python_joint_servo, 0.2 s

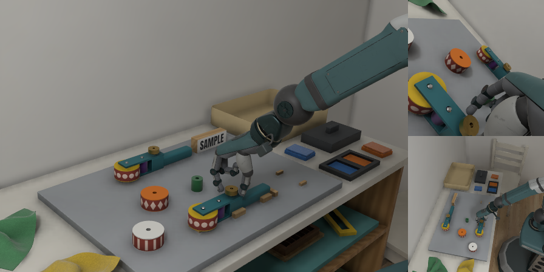R joints -25 -2 132 13 0, 447 193 896, 0 0 -100, 91 42 0, 15, tips 7 26 125, 24 68 125, 6 45 69. Torso joints 480. Camera -310 691 1400, 80 -45 -40, -47 -88 4
arm.servo_j([-0.428, -0.041, 2.310, 0.231, -0.004])
arm.gripper.move(0.015)
arm.move_thumb(0.007, 0.026, 0.125)
arm.move_index(0.024, 0.068, 0.125)
arm.move_middle(0.006, 0.045, 0.069)
torso.move(0.480)

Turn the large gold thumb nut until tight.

arm.gripper.move(0.003)
arm.move_thumb(-0.001, 0.035, 0.124)
arm.move_index(0.031, 0.059, 0.124)
